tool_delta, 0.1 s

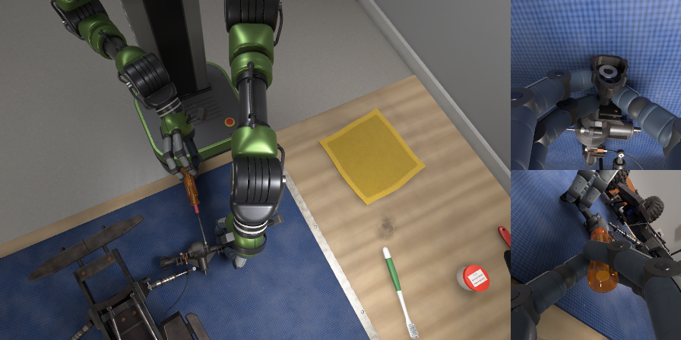R -103 670 249, 29 11 -95, -46 -86 -24, 1, tips 0 -10 144, 12 -1 143, -12 17 145. L -20 694 104, -32 95 1, 31 12 -94, 9, tips 0 20 144, 12 -8 144, -12 -3 145. Camera 722, 6 93 36, 100 -6 0

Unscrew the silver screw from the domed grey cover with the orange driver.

R502502499500500576499t500528483i500497498m500459474 L500500501500500500491t500466482i500535474m500519489
